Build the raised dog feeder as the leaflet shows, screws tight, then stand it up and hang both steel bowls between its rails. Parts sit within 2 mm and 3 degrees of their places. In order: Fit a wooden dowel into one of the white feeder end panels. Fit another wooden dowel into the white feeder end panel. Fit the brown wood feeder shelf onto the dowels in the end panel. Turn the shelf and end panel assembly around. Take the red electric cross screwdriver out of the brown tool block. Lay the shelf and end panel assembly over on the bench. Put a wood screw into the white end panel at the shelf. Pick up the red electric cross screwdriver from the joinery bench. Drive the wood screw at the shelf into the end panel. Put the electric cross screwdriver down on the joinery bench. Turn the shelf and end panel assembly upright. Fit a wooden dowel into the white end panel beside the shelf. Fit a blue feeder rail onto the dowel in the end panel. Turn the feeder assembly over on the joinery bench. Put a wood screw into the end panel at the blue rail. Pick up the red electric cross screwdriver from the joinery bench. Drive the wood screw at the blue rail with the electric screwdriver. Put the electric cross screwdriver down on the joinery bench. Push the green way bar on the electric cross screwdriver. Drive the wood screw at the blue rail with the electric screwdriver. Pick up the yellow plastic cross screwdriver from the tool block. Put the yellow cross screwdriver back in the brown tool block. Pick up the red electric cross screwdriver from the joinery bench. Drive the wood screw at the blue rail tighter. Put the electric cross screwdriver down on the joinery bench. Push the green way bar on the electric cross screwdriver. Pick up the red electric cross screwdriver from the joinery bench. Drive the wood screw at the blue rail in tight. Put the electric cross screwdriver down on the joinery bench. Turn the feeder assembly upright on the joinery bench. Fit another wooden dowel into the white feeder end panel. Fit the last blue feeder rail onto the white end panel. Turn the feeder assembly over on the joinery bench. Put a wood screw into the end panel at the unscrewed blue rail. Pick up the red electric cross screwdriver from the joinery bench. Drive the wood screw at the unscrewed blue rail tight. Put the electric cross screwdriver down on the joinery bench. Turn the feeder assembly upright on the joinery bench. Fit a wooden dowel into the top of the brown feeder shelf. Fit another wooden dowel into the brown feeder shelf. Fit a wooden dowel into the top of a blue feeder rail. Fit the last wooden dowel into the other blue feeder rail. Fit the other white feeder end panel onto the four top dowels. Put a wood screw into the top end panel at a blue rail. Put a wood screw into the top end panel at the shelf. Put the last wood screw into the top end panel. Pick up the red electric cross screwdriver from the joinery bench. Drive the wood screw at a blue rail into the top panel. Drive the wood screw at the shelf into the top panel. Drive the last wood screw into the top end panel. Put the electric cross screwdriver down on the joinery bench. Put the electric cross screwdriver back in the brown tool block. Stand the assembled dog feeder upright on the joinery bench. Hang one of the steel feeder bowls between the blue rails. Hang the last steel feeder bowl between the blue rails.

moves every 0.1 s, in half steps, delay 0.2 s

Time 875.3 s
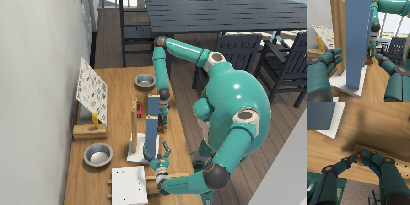C543 R521807537500600500455500590015t500484645i512516647m488515647e517699593 L509769460481498598598496519080t500549645i512452647m488453646e562711383

hold
Rt500504500i500495500m500495500
Rm500494500
Rt500505500i500495500m500494500
Rt500505500i500494499m500494499
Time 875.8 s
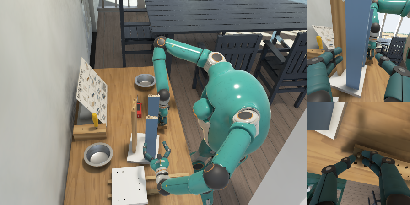C543 R521808537500600500455500590013t500484645i512515647m488515647e517700593 L509769460481498598598496519080t500549645i512452647m488453646e562711383

Ri500494500m500494500
Rt500505500i500495500m500495500
Rt500500499i500500499m500500499
Rt500500499i500500499
